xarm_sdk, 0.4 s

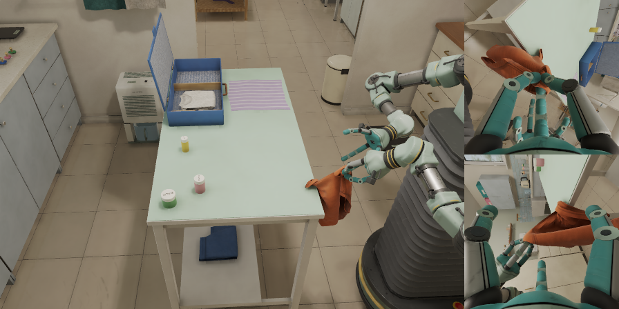R 464 -69 951, 90 41 -17, -34 39 -85, 142, tips 0 -82 146, 71 41 146, -71 41 147. L 526 67 980, 60 -39 -70, 78 10 62, 2, tips 0 6 148, 8 -5 148, -9 -7 148. Base. Camera 944 952 1855, -2 -75 -66, -100 4 -1
right.set_servo_cartesian([463.9, -69.1, 950.6, -101.6, 29.4, -71.4])
right.set_gripper_position(850)
right.move_thumb(0.0, -81.7, 146.3)
right.move_index(71.0, 40.9, 146.2)
right.move_middle(-70.9, 41.1, 146.5)
left.set_servo_cartesian([525.8, 66.9, 979.9, 138.6, 21.1, 79.4])
left.set_gripper_position(12)
left.move_thumb(0.0, 6.4, 147.7)
left.move_index(8.1, -5.1, 147.5)
left.move_middle(-8.5, -6.8, 148.1)
base.move(0.0, 0.0, 0.0)

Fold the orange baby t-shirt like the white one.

right.set_servo_cartesian([463.7, -68.9, 950.7, -101.6, 29.4, -71.4])
right.move_thumb(0.0, -82.1, 146.2)
right.move_index(71.8, 41.1, 145.9)
right.move_middle(-71.7, 41.6, 145.8)
left.set_servo_cartesian([557.4, 43.5, 1016.5, 144.7, 18.9, 86.5])
left.set_gripper_position(285)
left.move_thumb(0.0, -27.2, 122.8)
left.move_index(-29.9, 16.9, 110.6)
left.move_middle(30.4, 17.4, 109.7)
base.move(-0.1, 0.0, 0.0)
